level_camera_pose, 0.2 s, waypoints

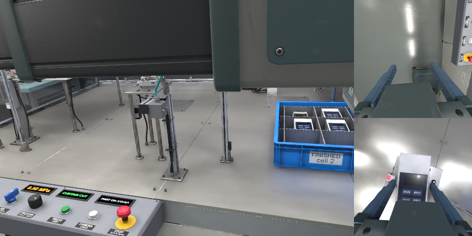R -126 225 1158, 4 94 35, 99 1 -14, 80. L -421 240 369, 0 100 0, 33 0 94, 80. Camera 542, -3 33 94, 100 9 0
R468556540504594535599501486080 L395560342500600500533500594080

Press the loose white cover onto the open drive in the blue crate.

R468556540504594535599501486040
